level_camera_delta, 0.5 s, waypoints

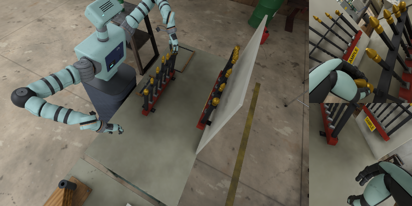R -192 873 363, 1 100 0, 99 -1 11, 32, tips 12 17 105, 20 62 105, 5 62 105. L 146 719 885, -1 100 0, -52 -1 85, 9, tips 13 -28 103, 20 -49 105, 5 -49 105. Base. Camera 1015, 3 84 54, 100 -4 0

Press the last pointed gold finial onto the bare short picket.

R500500500500500500499t500500500i500500500 L500505500495500494491t501484495i498509496m500508496 B500500500
